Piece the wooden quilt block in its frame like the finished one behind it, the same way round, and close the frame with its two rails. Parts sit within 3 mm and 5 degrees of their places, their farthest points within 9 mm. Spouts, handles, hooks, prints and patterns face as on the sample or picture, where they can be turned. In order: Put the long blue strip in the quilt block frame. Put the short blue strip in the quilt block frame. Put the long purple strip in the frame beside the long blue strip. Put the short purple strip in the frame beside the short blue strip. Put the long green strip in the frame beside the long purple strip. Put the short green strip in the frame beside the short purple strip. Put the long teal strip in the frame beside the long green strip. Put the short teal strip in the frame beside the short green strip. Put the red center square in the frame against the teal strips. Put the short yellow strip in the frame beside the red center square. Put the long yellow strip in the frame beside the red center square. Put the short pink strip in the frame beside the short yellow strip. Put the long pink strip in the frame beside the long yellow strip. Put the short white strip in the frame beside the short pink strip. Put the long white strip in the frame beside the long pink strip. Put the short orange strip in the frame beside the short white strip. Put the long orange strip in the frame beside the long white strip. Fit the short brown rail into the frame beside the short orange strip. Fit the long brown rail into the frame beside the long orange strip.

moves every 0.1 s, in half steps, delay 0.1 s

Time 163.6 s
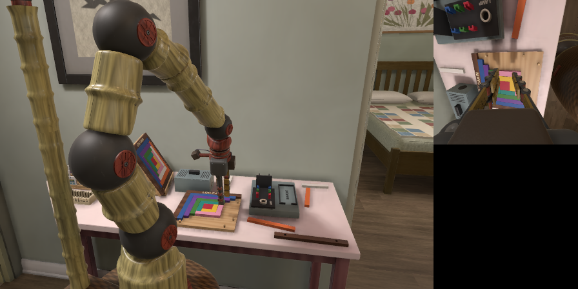C519 R505628482504597524482524405030e458498393

R610490530496500499500
R610490530496500499500
R610490530496498499500
R608490533495498498500
R606490538493500498500
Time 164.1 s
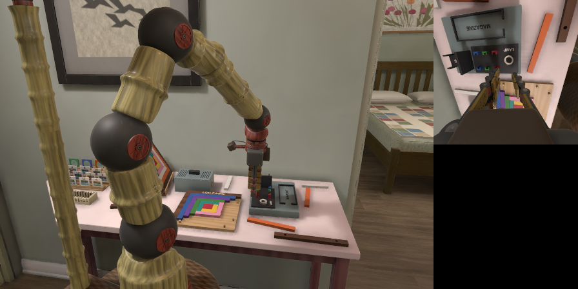C519 R534626490502598519483519403030e473499411

R601490544493500498500
R602490550496500499500
R596490554496500499500
R594490559495500498500
R592490564495498498500
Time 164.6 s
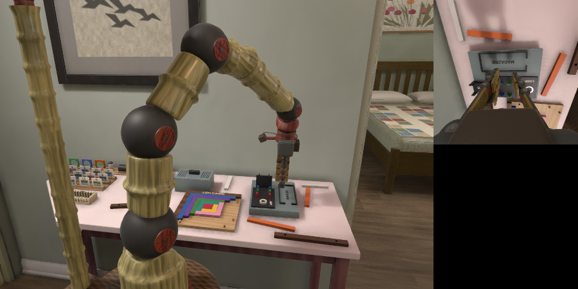C519 R561624503501599513483513402030e492506427

R588490567496498499500
R587488570496500499500
R585490570496500499500
R585494570
R584504566497500499500
